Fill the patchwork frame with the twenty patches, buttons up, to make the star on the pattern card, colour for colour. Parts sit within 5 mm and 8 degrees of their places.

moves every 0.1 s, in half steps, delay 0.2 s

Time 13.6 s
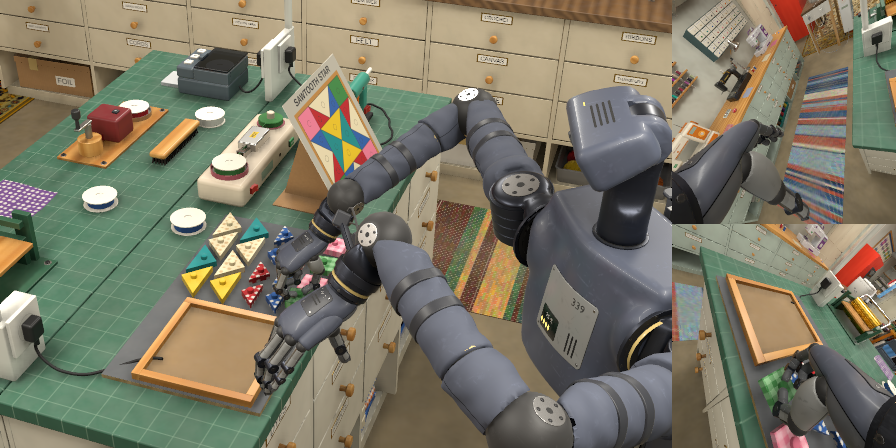C534 R485788619500600500407500464002t518534606i519558608m506543569r490540561l479540555e572714669 L491723496500600500594500534096t515512623i521394624m504394625r487393622l472396602e555695437

R447490393m500500497r500501497l500500498
R442494384500504500500
R441498381502504501500
R441502381502504501500m500501498r499501499l500501499
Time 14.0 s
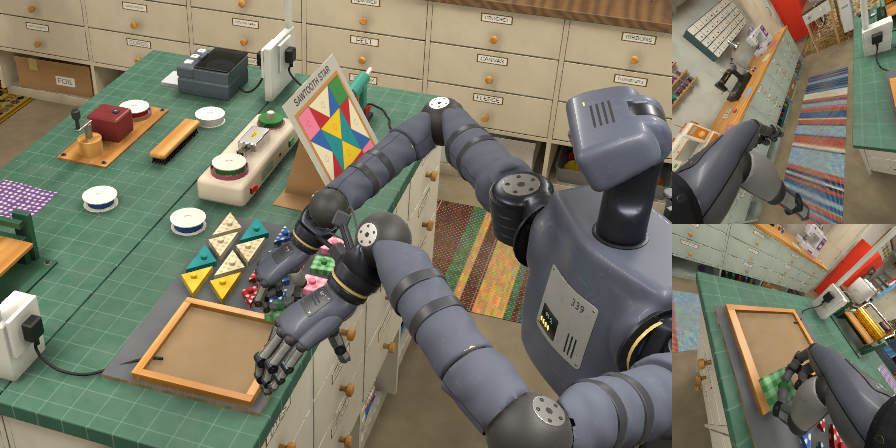C534 R474784596501600500406501466002t518534606i519558608m506543565r491541557l479540552e550719663 L491723496500600500594500534096t515512623i521394624m504394625r487393622l472396602e555695437

R446506388500504500500e393516430
R452510400499504502500e410510430
R465512427m500501499r500502499l500501499
R479516452500502500500
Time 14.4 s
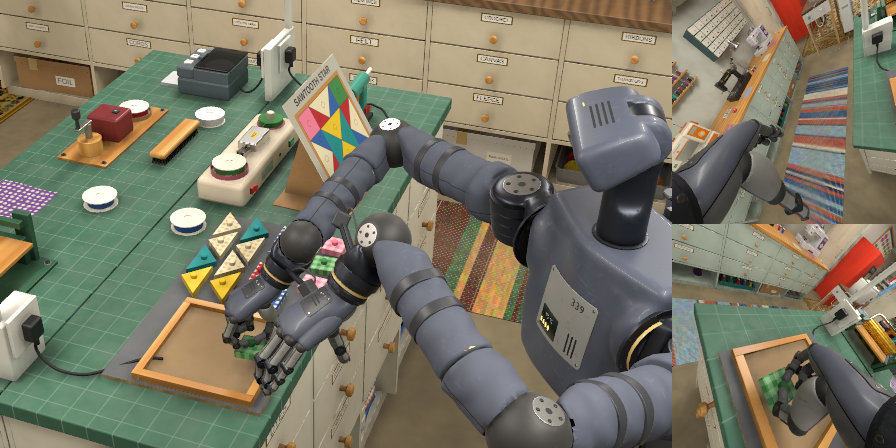C534 R462785572501600500405500469002t518534606i519558608m506544563r490541557l479541551e527723649 L491723496500600500594500534096t515512623i521394624m504394625r487393622l472396602e555695437

R490510477
hold
hold
hold
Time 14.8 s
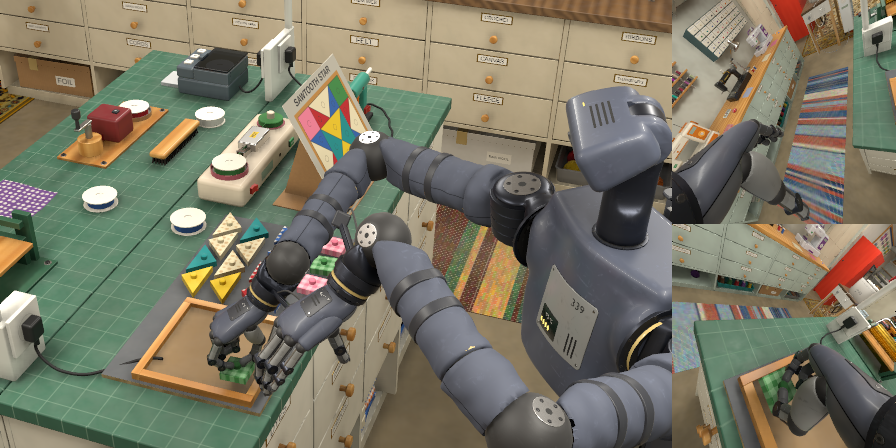C534 R459788566501600500405501470003t518534606i519558608m506545562r490543556l478542551e521724643 L491723496500600500594500534096t515512623i521394624m504394625r487393622l472396602e555695437

R500502503501500506500
R499506504501498508500
R500510503
R499514502
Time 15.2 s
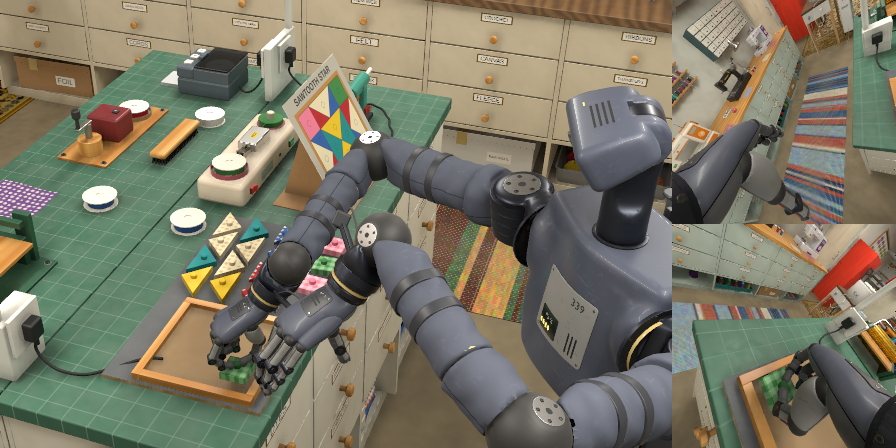C534 R459788566498600500405498470003t518534606i519558608m506545562r490543556l478542551e522725644 L491723496500600500594500534096t515512623i521394624m504394625r487393622l472396602e555695437

R500520500
R500522500
R502518497
R502512494
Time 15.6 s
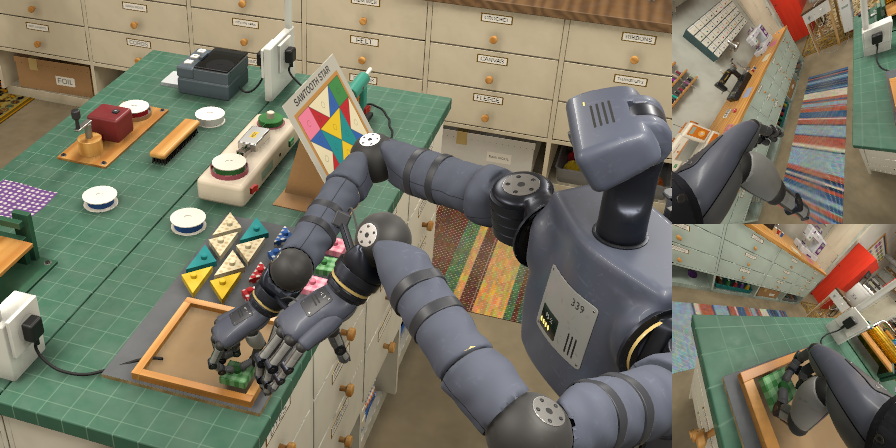C534 R459792567497600500405497469003t518534606i519558608m506545562r490543556l478542551e522726644 L491723496500600500594500534096t515512623i521394624m504394625r487393622l472396602e555695437

R504510495
R501508498
hold
hold
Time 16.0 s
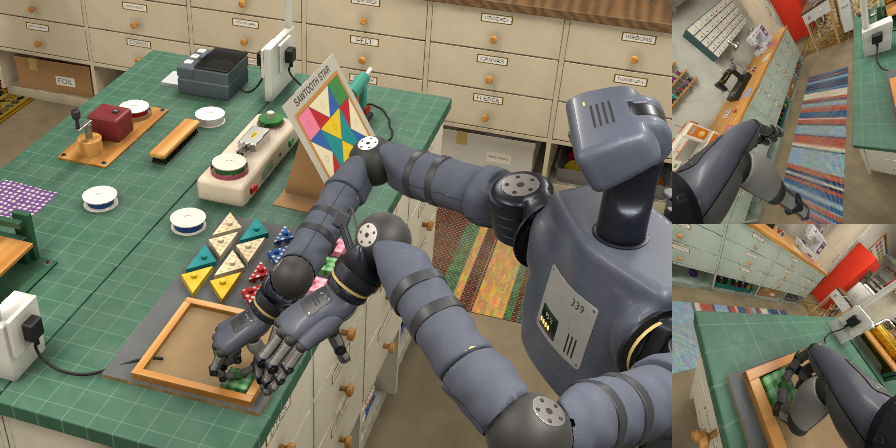C534 R460794566497600500405497469003t518534606i519558608m506545562r490543556l478542551e521727643 L491723496500600500594500534096t515512623i521394624m504394625r487393622l472396602e555695437

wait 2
Rt501504498i501495497
Rt501500500i500499500
Rt500498500i500501500
Rt500497500i500503500
Rt500496501i500504500
Rt500496501
Rt499497500
hold
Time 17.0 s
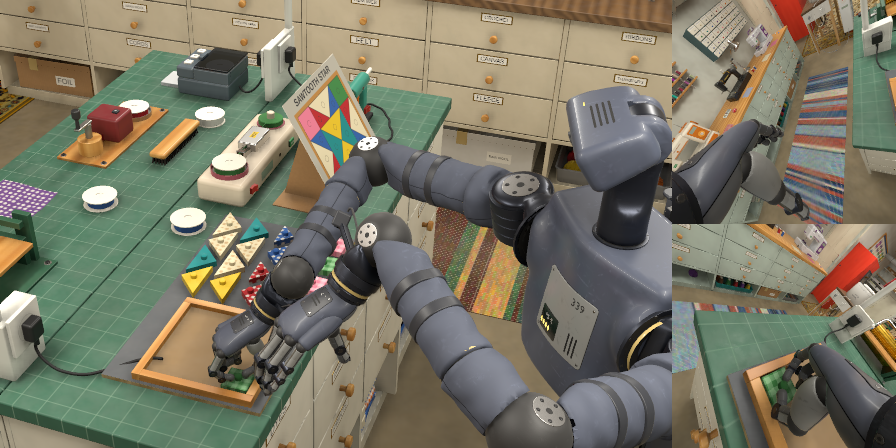C534 R459795566497600500405497469008t518530606i519561608m506545562r490543556l478542551e521727643 L491723496500600500594500534096t515512623i521394624m504394625r487393622l472396602e555695437

hold
hold
R501490498
R501476498
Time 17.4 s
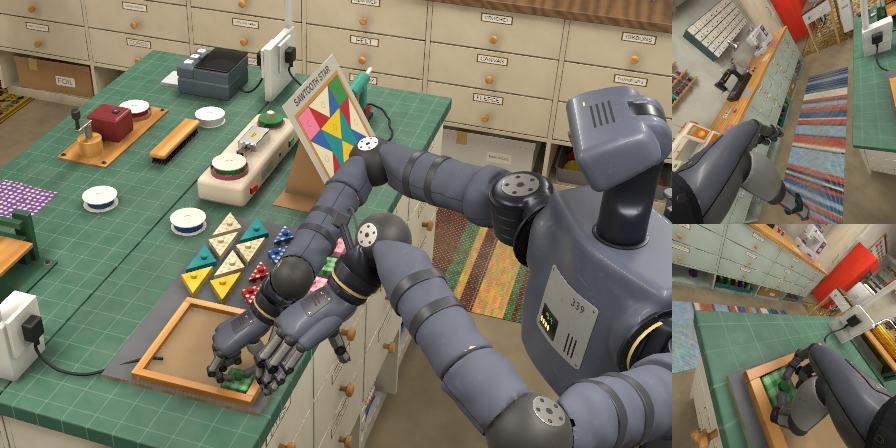C534 R459794566497600500405497469011t517528606i519562608m506545562r490543556l478542551e521727643 L491723496500600500594500534096t515512623i521394624m504394625r487393622l472396602e555695437

R506464509i499504500m500499505r500498504l500499504
R513460527m500498507r500499504l500499503
R523466552m500498508r500498507l501498506
R536478582m500500507r500500504l500499503
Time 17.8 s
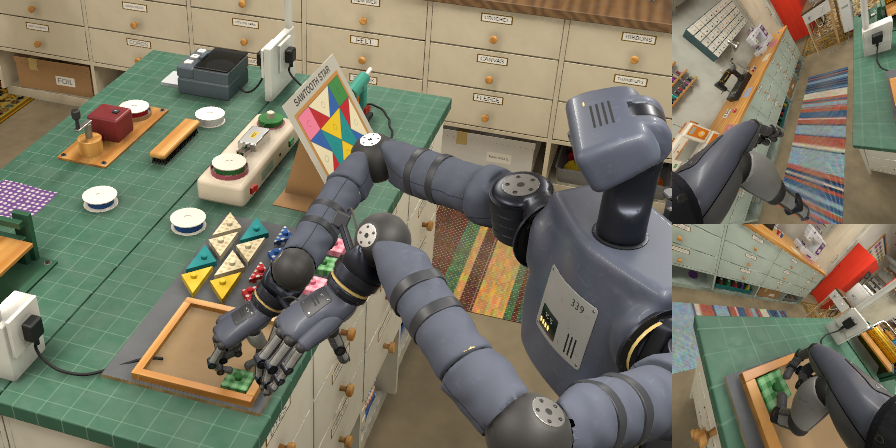C534 R461788568497600500405497469012t517528606i518565608m506544566r490542559l478541553e524725646 L491723496500600500594500534096t515512623i521394624m504394625r487393622l472396602e555695437

R548490606500502497500m500500505r500500504
R555494621r500500502l500500502
R559498626r500500502
R559500626500502497500m500500501
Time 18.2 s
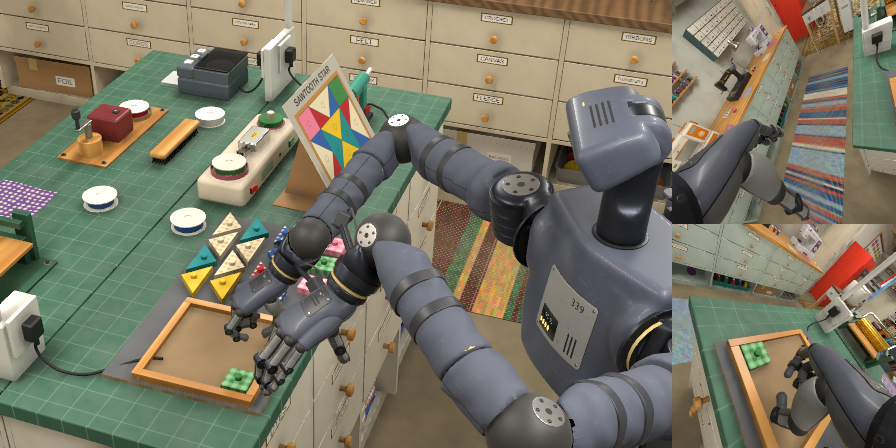C534 R470785589498600500405498470012t517528606i518566608m506543573r490541564l478540557e542721660 L491723496500600500594500534096t515512623i521394624m504394625r487393622l472396602e555695437

R559502626r500499501l501500502e625474540
R559502626r500499501e624478527
R555506623e611478515
R551512615500502497500r500500501e592476506
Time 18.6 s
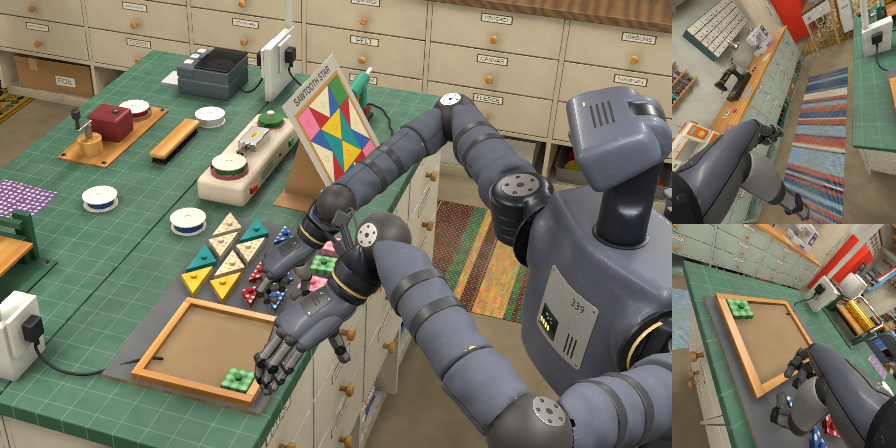C534 R482785616498600500404499471012t517528606i518566608m506543574r490540565l479539559e569715669 L491723496500600500594500534096t515512623i521394624m504394625r487393622l472396602e555695437

R542516594
R529522564
R515518536
R506510515
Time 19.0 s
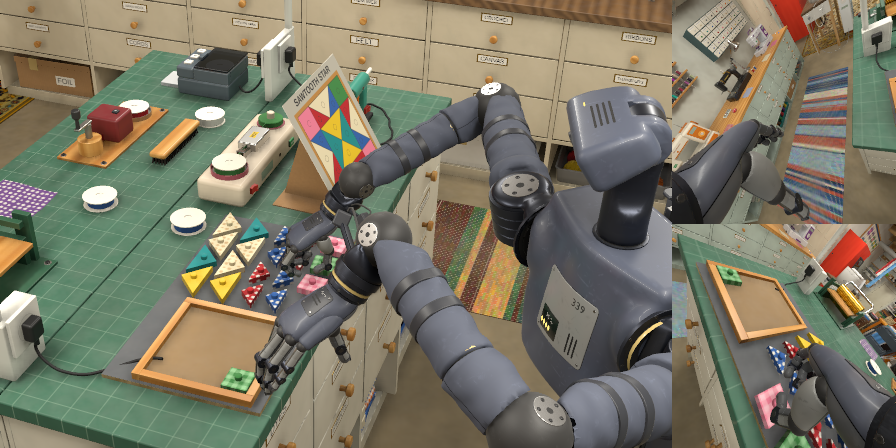C534 R491788636499600500404499472012t517528606i518566608m506543574r490540566l479540560e584711670 L491723496500600500594500534096t515512623i521394624m504394625r487393622l472396602e555695437

hold
hold
hold
R500514497
R500526497
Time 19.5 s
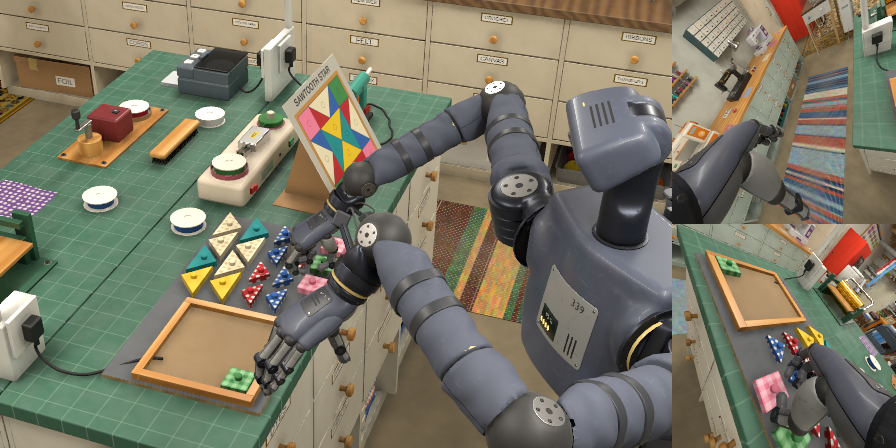C534 R492790638500600500404500472012t517528606i518566608m506543574r490540566l479540560e585710670 L491723496500600500594500534096t515512623i521394624m504394625r487393622l472396602e555695437

R500530500
R500524500t500504500i500495500
R500516500t500505500
R500508500i500494500
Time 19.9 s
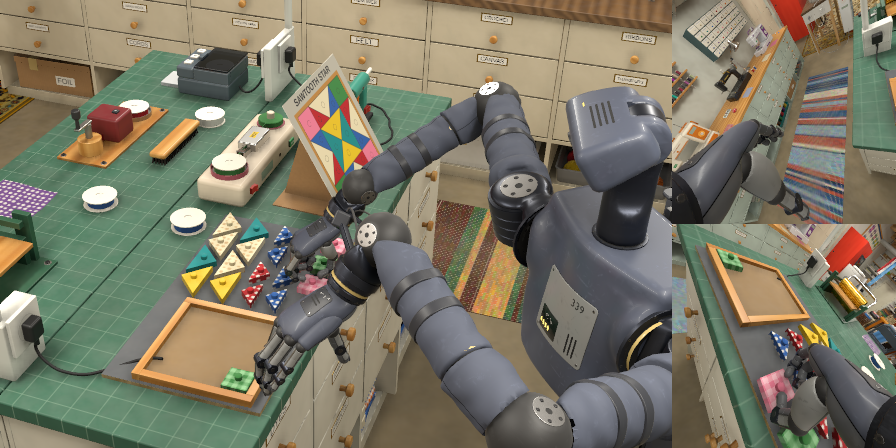C534 R492795638500600500404500472011t517528606i518566608m506543574r490540566l479540560e582711670 L491723496500600500594500534096t515512623i521394624m504394625r487393622l472396602e555695437

Ri501494500
Rt500497500i501495500
Ri501495500
Rt500500499i500498499
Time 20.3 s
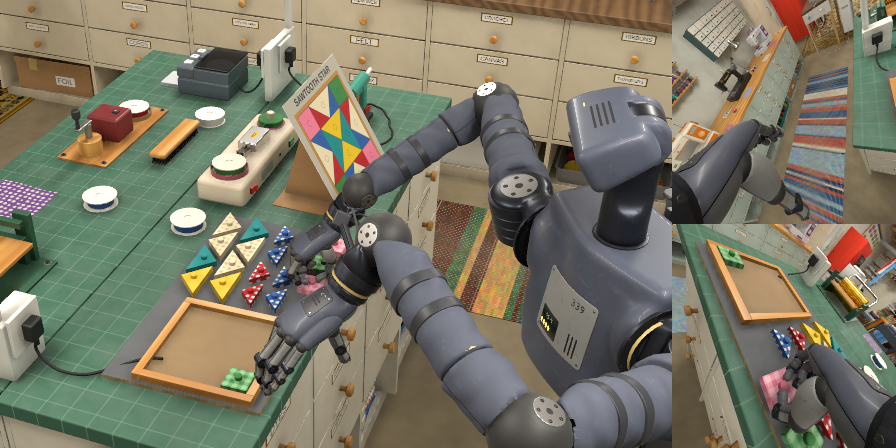C534 R492796638500600500404499472004t517532607i518559608m506543574r490540566l479540560e581711670 L491723496500600500594500534096t515512623i521394624m504394625r487393622l472396602e555695437

Rt501505498i501496497m500500498r500500498l500500498
Rt501509497i501494496m500500497r500500497
R503498500t501509497i501493496m500500497l500500497
R501480498i501491496m500500497r500500497
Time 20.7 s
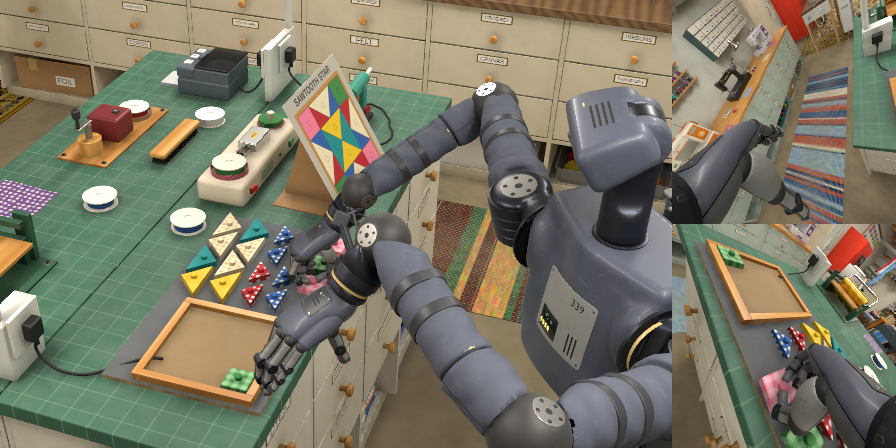C534 R492796638500600500404500472003t518532606i519557607m506543573r490540564l479540558e581711670 L491723496500600500594500534096t515512623i521394624m504394625r487393622l472396602e555695437

R497462498t501508497m500500497r500500497l501501498
R487450488t501508496i502490495m500500497l501501498
R472450474m500500497r500500497l501501498e487510500
R446464452500498500500
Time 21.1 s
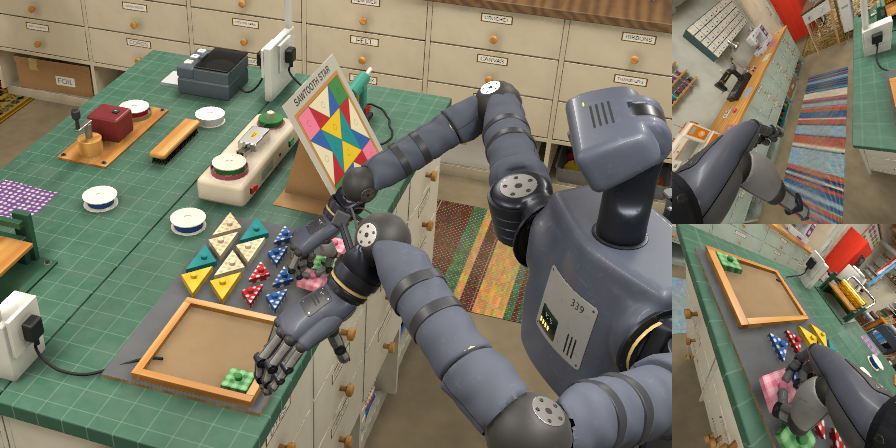C534 R491790637500600500404500472002t518533606i518557608m507543569r490540561l479540556e583710670 L491723496500600500594500534096t515512623i521394624m504394625r487393622l472396602e555695437

R423480436m500500497r500500497l500500498
R407490421501498498500
R403494413500498500500t500508496m500500497r500501498l500500498
R401496409500496500500
